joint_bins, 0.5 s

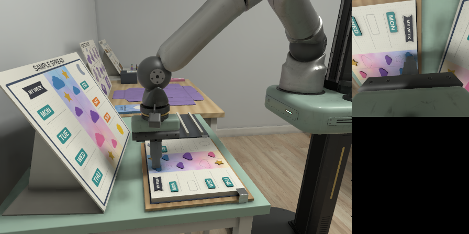R joints -44 59 -26 80 30 48 96, 582 287 37, 0 0 -100, 100 4 0, 0. Torso joints 538. Base. Camera 602 855 356, -11 -94 -33, -99 12 1

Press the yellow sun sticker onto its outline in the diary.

148 105 130 161 122 117 91 93 128 128 128 128
